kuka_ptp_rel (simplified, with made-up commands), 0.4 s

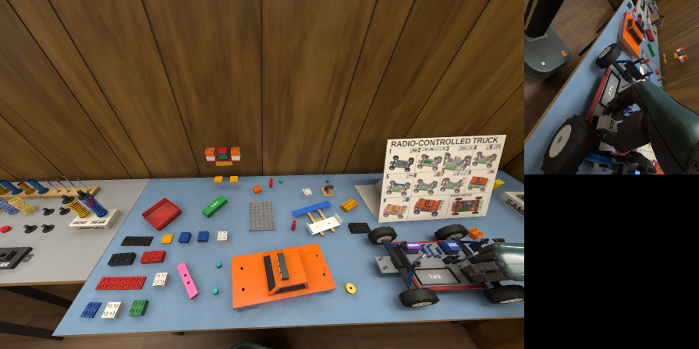R joints 70 87 -82 70 133 -88 -126, 405 -503 899, 22 7 -97, -17 98 4, 19, tips 15 28 124, 24 61 126, 7 63 125, -10 43 56, -22 42 51. Torso joints 663. Base. Camera 134 11 1391, 72 16 -67, 21 -98 0

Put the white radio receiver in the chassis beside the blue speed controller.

PTP_REL {A1 -0.73, A2 0.46, A3 -0.27, A4 0.03, A5 1.54, A6 1.33, A7 -0.74}
GRIP(4.1)
